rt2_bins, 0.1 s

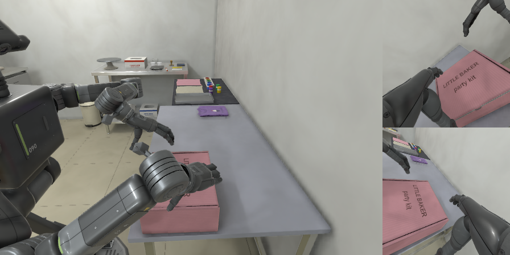R 589 -198 223, -7 27 -96, 72 68 14, 96, tips 15 -28 113, 21 122 114, 4 123 114, -13 123 111, -28 117 92. L 454 29 223, 14 0 -99, -99 0 -14, 96, tips 15 29 113, 21 -122 114, 4 -122 115, -12 -123 111, -28 -118 92. Base. Camera 575 -615 635, 4 89 -46, 100 -4 0

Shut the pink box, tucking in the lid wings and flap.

1 128 128 128 128 128 128 0 128 128 128 128 128 128 128 128 128 128 128 128 128 128 128 128 128 128 128 128 128 0 128 128 128 128 128 128 128 128 128 128 128 128 128 128 128 128 128 128
